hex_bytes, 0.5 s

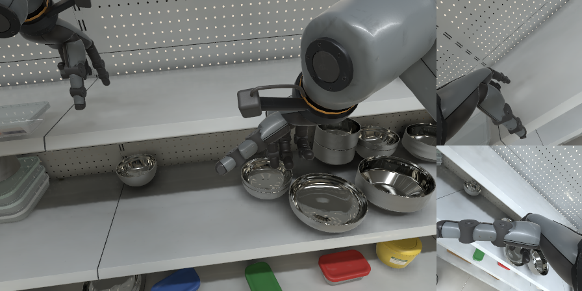R 81 246 319, 0 100 0, -10 0 100, 53, tips 113 -14 62, 25 62 125, 6 51 121, -11 25 87. L -249 157 465, 0 100 0, 10 0 -100, 71, tips 17 13 122, 29 -105 124, 6 -44 76, -13 -39 69. Camera 571, -4 54 84, 100 7 0

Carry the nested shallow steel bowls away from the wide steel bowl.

70294BAD978AA0A84A92D8698986DD8008008008008008007FF8117AAAA4AEE7D060E8D08997EB80175881B7ED8CD80C8007FC7F3800800800
